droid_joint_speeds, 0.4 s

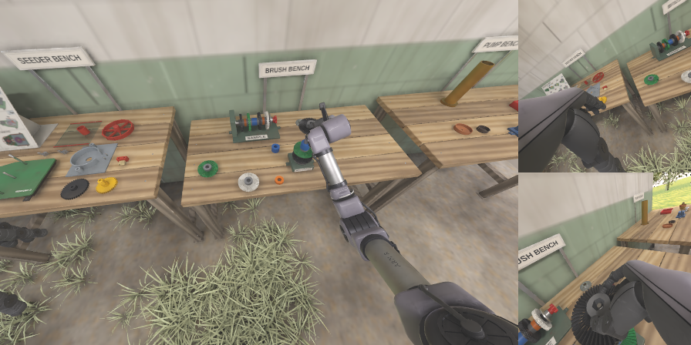R joints 32 27 88 -4 -75 99, 654 -527 281, 73 14 -67, 8 -99 -11, 23, tips 17 20 124, 23 72 125, 5 45 63, -12 43 56, -28 40 51. L joints 0 142 119 -62 34 -148, 431 291 461, 0 0 -100, -100 0 0, 96, tips 15 12 123, 26 -105 124, 5 -106 125, -16 -106 122, -40 -102 103. Torso joints 419. Base. Head -27 55. Camera 224 -33 782, 51 -26 -82, -46 -89 0

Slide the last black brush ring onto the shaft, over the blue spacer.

[-0.21, -0.05, -0.21, -0.05, 0.41, 0.08, 0.92, 0.000, 0.000, 0.000, 0.000, 0.000, 0.000, 0.000, 0.000, 0.000, 0.000, 0.000, 0.000, 0.000, 0.000, 0.000, 0.00, 0.00, 0.00, 0.00, 0.00, 0.00, 0.00, 0.000, 0.000, 0.000, 0.000, 0.000, 0.000, 0.000, 0.000, 0.000, 0.000, 0.000, 0.000, 0.000, 0.000, 0.000, 0.000, 0.000, 0.000, 0.000, 0.00, 0.00]
